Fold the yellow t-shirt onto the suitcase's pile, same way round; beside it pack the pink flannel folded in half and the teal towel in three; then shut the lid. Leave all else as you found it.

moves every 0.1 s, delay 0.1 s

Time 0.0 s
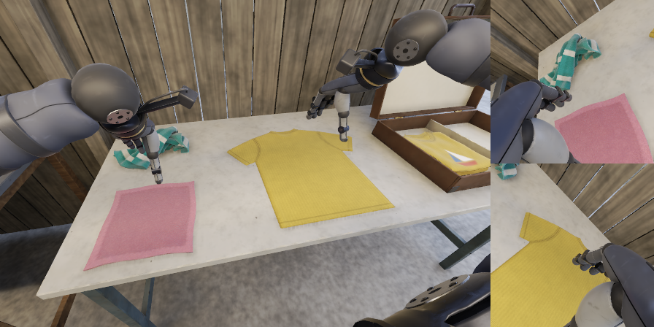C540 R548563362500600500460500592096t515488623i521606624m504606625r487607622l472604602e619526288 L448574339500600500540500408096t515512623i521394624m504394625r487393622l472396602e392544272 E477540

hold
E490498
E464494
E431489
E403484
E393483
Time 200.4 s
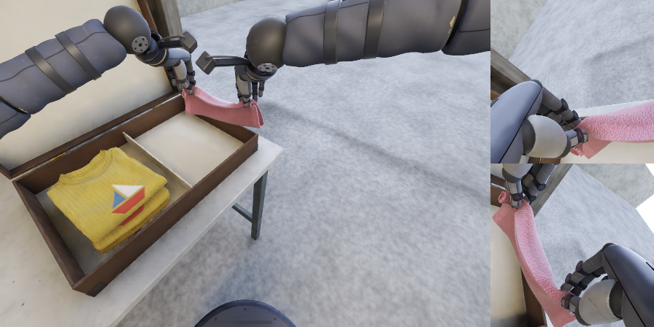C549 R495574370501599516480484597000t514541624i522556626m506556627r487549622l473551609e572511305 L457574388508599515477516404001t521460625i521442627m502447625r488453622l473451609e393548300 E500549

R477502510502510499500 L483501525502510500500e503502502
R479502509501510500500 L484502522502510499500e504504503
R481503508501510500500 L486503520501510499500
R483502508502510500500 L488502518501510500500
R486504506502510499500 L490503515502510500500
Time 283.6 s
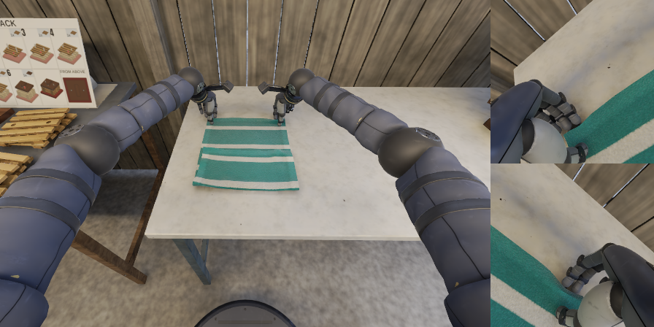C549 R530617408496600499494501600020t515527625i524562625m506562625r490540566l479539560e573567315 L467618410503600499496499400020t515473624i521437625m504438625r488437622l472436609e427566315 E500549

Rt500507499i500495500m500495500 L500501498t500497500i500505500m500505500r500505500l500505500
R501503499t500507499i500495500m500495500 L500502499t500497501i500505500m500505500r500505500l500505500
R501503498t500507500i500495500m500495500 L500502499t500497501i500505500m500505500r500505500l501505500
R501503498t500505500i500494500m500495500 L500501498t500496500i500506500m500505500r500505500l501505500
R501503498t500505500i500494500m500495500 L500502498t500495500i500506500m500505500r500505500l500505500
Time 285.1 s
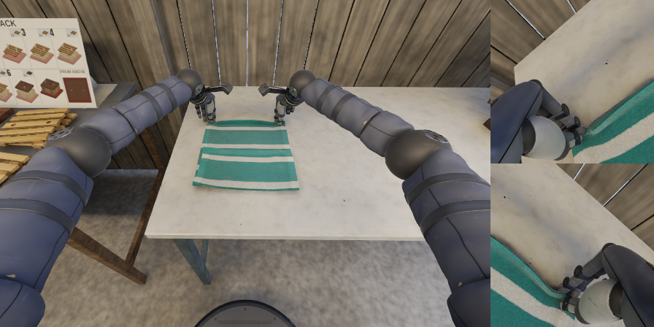C549 R530617406496600499494501600000t516537626i525552626m506553627r491540562l479540556e576568314 L467617408504600499496499400000t513451621i521453625m503455624r488453622l472451609e424567314 E500549

R501494499500500500500i491476488r500500497l500500498 L500494500501500500500t507469481
R501484498502500500500l500500498 L501484498502500500500
R501478496503500500500r500501497l500501498e512489498 L501477496503500500500i496523488e488489499
R500477493503500500500l500501498 L500476493503500500500e486488498
R500479491503500500500r499501498 L500479491503500500500t506471481
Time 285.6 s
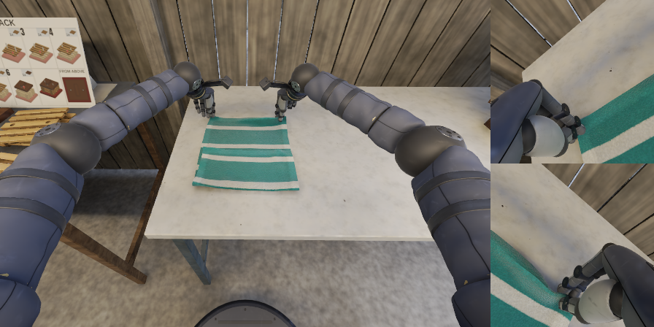C549 R530608404496600503494497600000t516537626i526552626m506553627r491541558l479540552e581564314 L467608406503600503496503400000t514449621i522452625m504455624r488453622l472451609e419563313 E500549

R500481489503500500500r499501499l500501499 L500481490503500500500
R500482487503500500500l500501499 L500481488503500500500
R500483486503500500500r500501499 L500483486503500500500t501509504i499498501m500495501r500496500l500496500
R500489491r500501499 L499490490
R501496497r500502499
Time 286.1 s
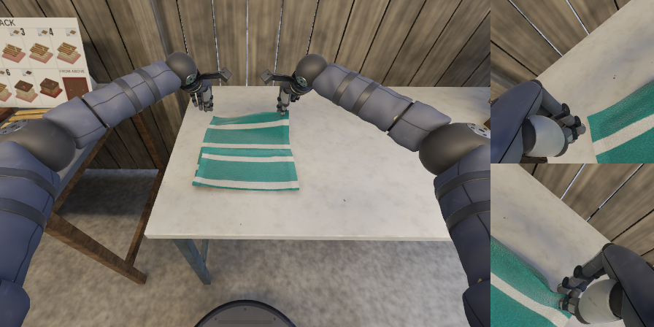C549 R530600399496600508494492600000t516537626i526552626m506553627r490542556l478541551e588561311 L467600400503600508496508400000t514451622i522447626m504453624r488450622l472447609e411560311 E500549

L501500501t501500499i499505498m500498500
Lt500500498i499506498m499498500
Lt500501499i500505499
Lt500504500i500503499m499497501
R499501500 L500501500t499507501i500501500m499496502r500499500
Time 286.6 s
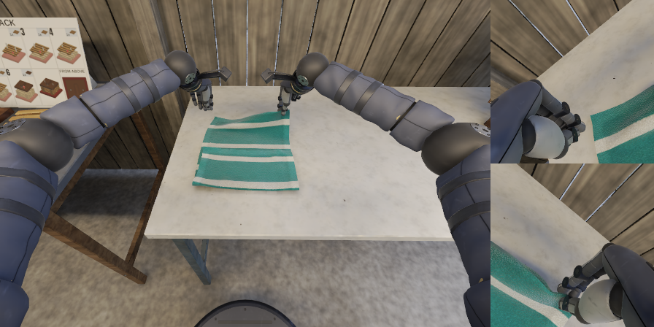C549 R530600399496600507494492600000t516537626i526552626m506553627r490543556l478541551e588561311 L467600400503600508496508400000t514451621i523449626m503453624r488449622l472447609e412560311 E500549

R499503502499500500500 L500503502t499515502i501490502m498489503r499491501l499492501
R500506503 L500505504499500500500t499527502i501477503m497476504r499479501l499480501
R500507503499500500500 L501506505t499533502i502475502m498471503r500477500l499477500
R500508504499500500500 L501506506i500477500m500484500r500483500l501485500
R499509504499500500500 L500507507499500501500t500511500i499491498m500490499r501493499l501490499
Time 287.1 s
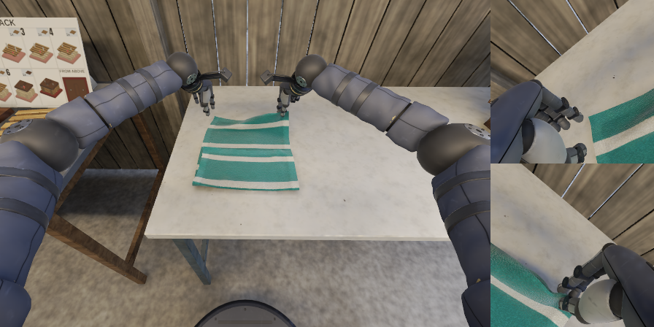C549 R530603400496600506494494600000t516537626i526552626m506553627r490543556l478541551e586562312 L467602402503600507496507400041t513482623i524427629m501426627r487426622l471425610e414561311 E500549

R499510504498500500500 L500508507t501503501i498494498m500495499r501496499l501495499
R499510505498500500500 L501508507t501500501m501496500l501497499
R500510506 L500508507500500501500i499499499m502498500
R500510505499500500500 L501508507499500501500t501499500i499500499m501500499
R499510505498500500500 L501508507499500501500m501500499
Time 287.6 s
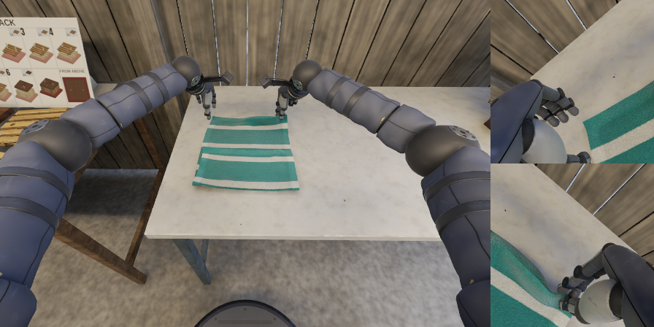C549 R530608402496600503494497600000t516537626i526552626m506553627r490543556l478541551e583564313 L467607406502600505496505400048t514485624i522422626m503422626r488422621l473420609e419562313 E500549

R499510505498500500500 L501507507
R500509505 L500507507499500501500t501499501i499501500m501501500
R499508504499500500500 L500507507
R500508503 L501506506
R500507503499500500500 L500505505
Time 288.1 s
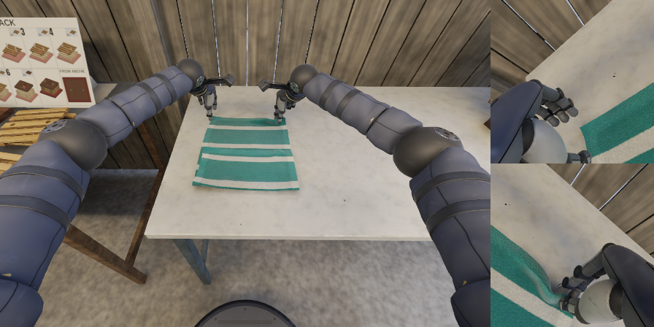C549 R530614405496600500494500600000t516537626i526552626m506553627r490543556l478541551e578566314 L468611410500600503496503400046t515484625i521423626m504423625r488422621l473420609e425563314 E500549

R500505503499500500500 L500504504
R500503502499500500500 L500503502
hold
L501500500500500501500
hold
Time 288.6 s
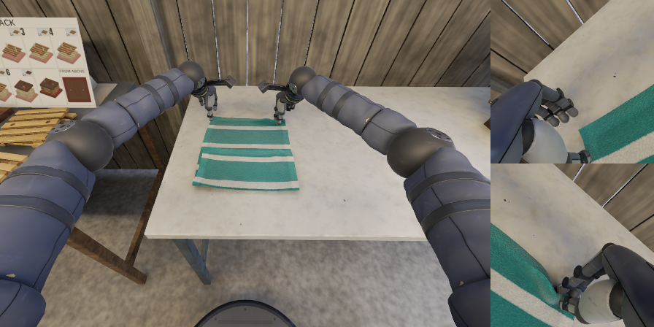C549 R529615406496600498494501600000t516537626i526552626m506553627r490543556l478541551e577567314 L468612411500600503496503400046t515484625i521423626m504423625r488422621l473420609e426564315 E500549

L500499500
hold
hold
L504502499
L508504499
L509507499
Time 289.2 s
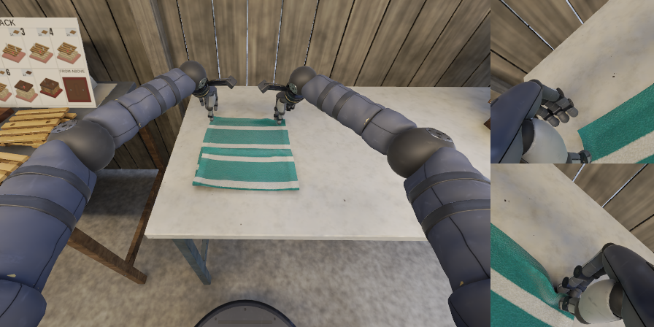C549 R530615406496600498494501600000t516537626i526552626m506553627r490543556l478541551e577567314 L469613411500600503496503400046t515484625i521423626m504423625r488422621l473420609e428564315 E500549

L506510500
L503511500
L501511500
L500508500
hold
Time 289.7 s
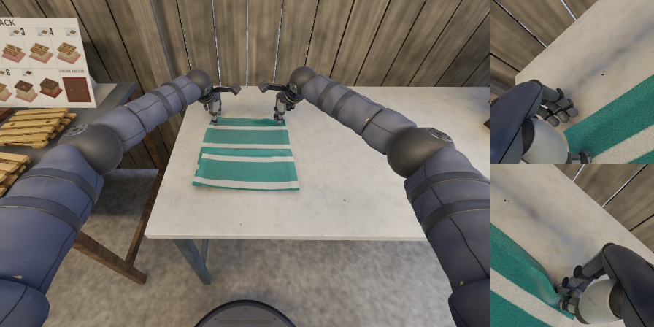C549 R529615406496600498494501600000t516537626i526552626m506553627r490543556l478541551e577567314 L471617411500600503496503400046t515484624i521423626m504423625r488422621l473420609e429566315 E500549

hold
Lt500498500i500503500m500502500r500501500l500502500
L499503499t500495500i500506500m500505500r500505500l500505500
L499503498i500506500m500505500l500506500
R499500500 L499503498t500495500i500507500m500505500r500505500l500505500
Lt500495500i500507500m500505500r500505500l500505500
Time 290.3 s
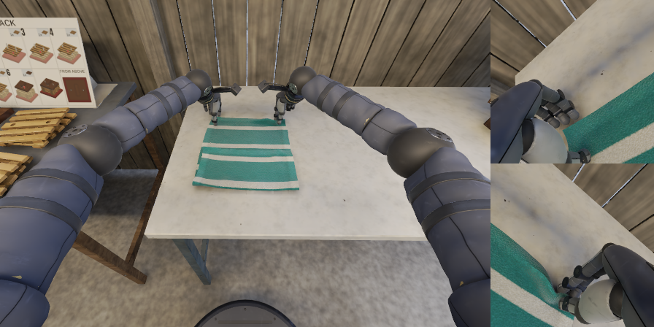C549 R529615406496600498494501600000t516537626i526552626m506553627r490543556l478541551e577567314 L471617410500600503496503400037t515481625i521430626m504428625r488427622l472426609e429566315 E500549

L499503499i500507500m500505500r500505500l500505500
Lt500495500i500507500m500505500r500505500l500505500
L499503499t501494500i500507500m500505500r500505500l500505500e497498500
L499503498i500507500m500505500r500505500l500505500
Lt501493500i500508500m500505500r500505500l500505500
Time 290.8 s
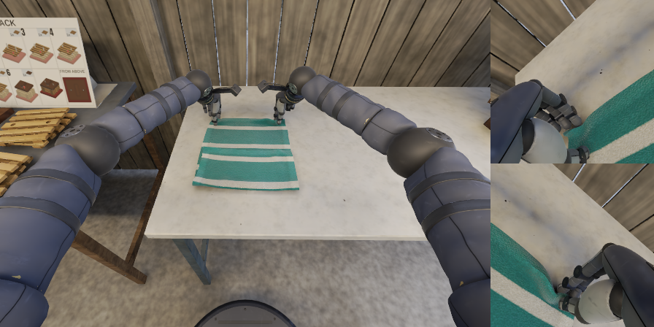C549 R529615406496600498494501600000t516537626i526552626m506553627r490543556l478541551e577567314 L471617409500600503496503400023t514476625i521440626m504436626r488434622l472434609e427566315 E500549

L499504499t501493500i500508500m500506500r500505500l500505500
Lt500493500i500508499m500506500r500505500l500505500
L499504499t500493500i500509498m500506500r500505500l500505500
L499504499t500492499m500506500r500505500l500505500
L499504499t501491499m500506499r500505500l500505500
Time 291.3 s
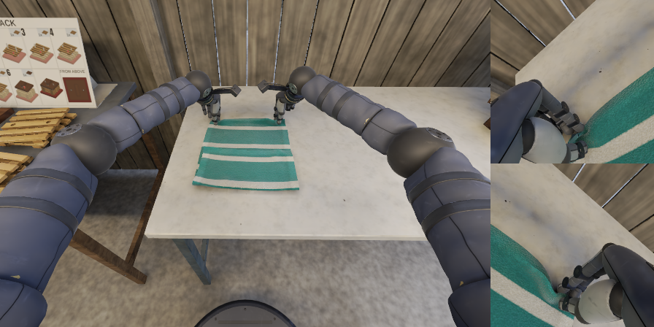C549 R529615406496600499494501600000t516537626i526552626m506553627r490543556l478541551e577567314 L471617409500600503496503400010t514471625i521449626m504444626r488441622l472441609e426566315 E500549

L499504499t501497499m500506500r500505500l500505500
L499504498m500506500r500505500l500505500
Li500502499m500506499r500505500l501505500
Lt502481494i499510496m501504497r500506500l501505500
Lt504466487i498517492m501506495
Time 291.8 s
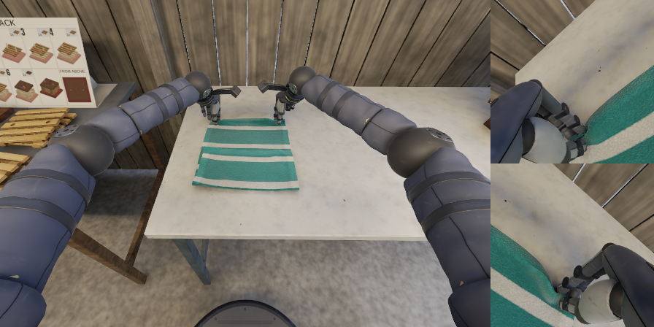C549 R529615406496600498494501600000t516537626i526552626m506553627r490543556l478541551e577567314 L471617408500600503496503400004t514469625i521450625m504451626r488450622l472449609e426566314 E500549

Lt506455477i497524488m501509493
hold
Li497525487m502510494
Lt506458477i497526487m503510495
R500499501 L499502500m502511495
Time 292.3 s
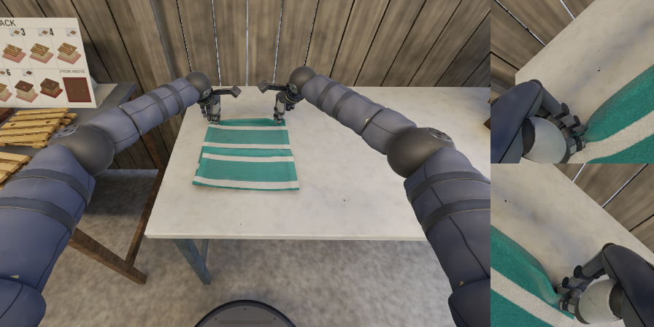C549 R529615406496600498494501600000t516537626i526552626m506553627r490543556l478541551e577567314 L471617408500600503496503400000t515465624i521449626m507451624r488453622l473451609e426566314 E500549

R500492500501500500500e504492500 L499493499
R500484498502500500500 L499483497502500500500t506457477
R501481495503500500500 L499477495503500499500
R500480492503500500500 L500477493503500499500t506456477
R500481491503500500500 L499479491502500500500
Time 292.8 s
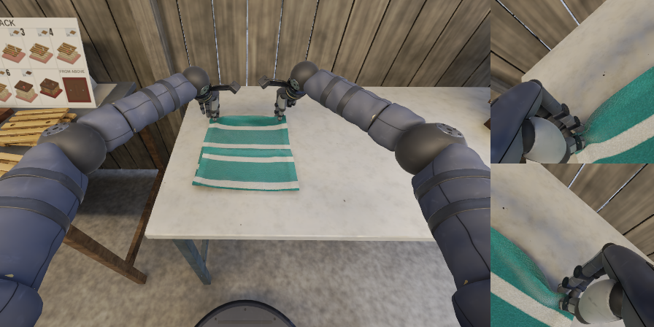C549 R530607404496600502494497600000t516537626i526552626m506553627r490543556l478541551e581563313 L471609406500600507496507400000t514465625i521450626m502452625r488453622l473451609e421563314 E500549

R500483491503500500500 L499482491502500500500m503511494
R500490494 L499489494
R500496497
R500500500 L500500500t506457476
hold
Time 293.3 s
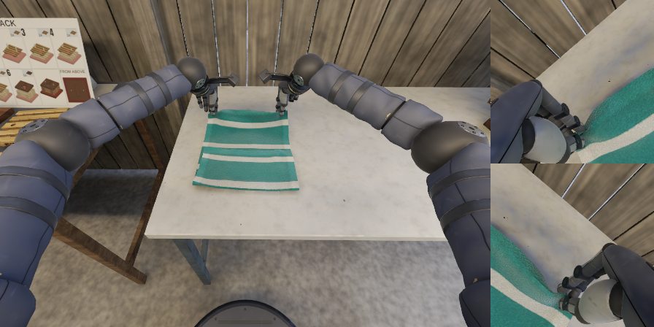C549 R530602401497600505494495600000t516537626i526552626m506553627r490543556l478541551e585562312 L470604403500600509496509400000t515465625i521449626m504452625r488453622l473451609e417562313 E500549

hold
hold
hold
R500493494501500500500 L500492494501500500500
R500486487503500500500 L500485488503500500500
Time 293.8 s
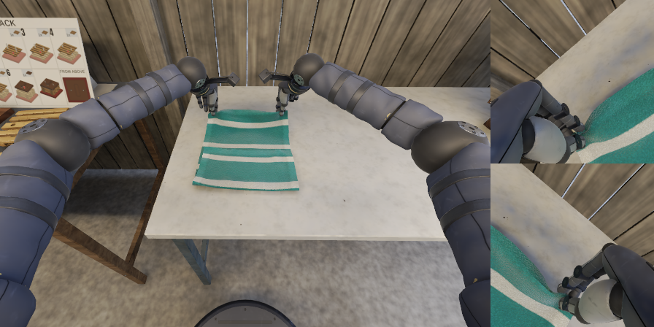C549 R529602400496600505494494600000t516537626i526552626m506553627r490543556l478541551e585561312 L470603402500600509496509400000t515465625i521449626m504452625r488453622l473451609e416561312 E500549

R500483482503500500500 L499482483503500500500
R500485481503500500500 L499484481502500499500e483493494
R500487481503500500500 L499486481502500499500e482492493
R500489480503500500500 L499488480502500500500
R501490478502500500500e514495493 L499489478502500500500
